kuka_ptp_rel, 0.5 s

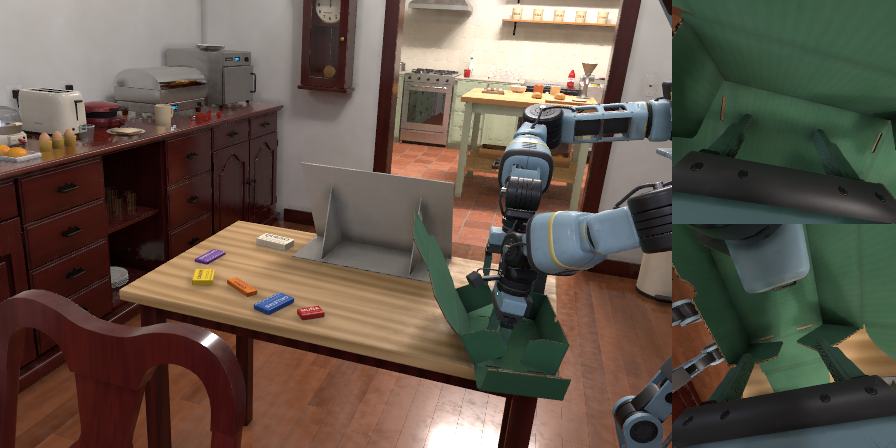R joints 103 16 -108 89 83 -70 -5, 468 -49 96, 1 0 -100, 99 -17 1, 88. L joints 97 16 -114 79 73 -57 66, 517 80 16, 15 -1 -99, -10 -99 0, 85. Torso joints 460. Base. Camera 846 1183 619, 1 -95 -32, -100 -3 5

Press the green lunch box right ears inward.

R: PTP_REL {A1 -0.58, A2 0.13, A3 -0.75, A4 0.50, A5 -2.84, A6 1.48, A7 1.39}
R: GRIP(31.1)
L: PTP_REL {A1 0.05, A2 0.10, A3 -0.05, A4 0.34, A5 -0.19, A6 -0.01, A7 0.30}
L: GRIP(84.8)
